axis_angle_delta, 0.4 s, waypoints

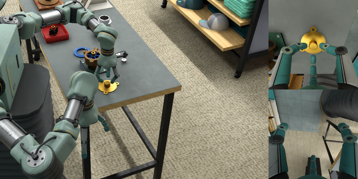R 386 -236 190, 0 0 -100, 0 100 0, 142, tips 0 -82 147, 71 41 147, -71 41 147. L 449 268 51, 0 0 -100, 80 -60 0, 40, tips 0 28 147, 24 -14 147, -24 -14 146. Base. Camera 478 -1132 1162, 6 76 -64, 100 -3 5

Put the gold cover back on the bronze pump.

right position: 0.0 0.0 0.0; rotation: 0.06 -0.98 0.18 0.1
left position: 0.0 0.1 -2.5; gripper: 2.9; thumb: 0.0 -0.6 0.0; index: -0.4 0.3 0.0; middle: 0.3 0.1 0.1
base: 0.0 0.0 0.0
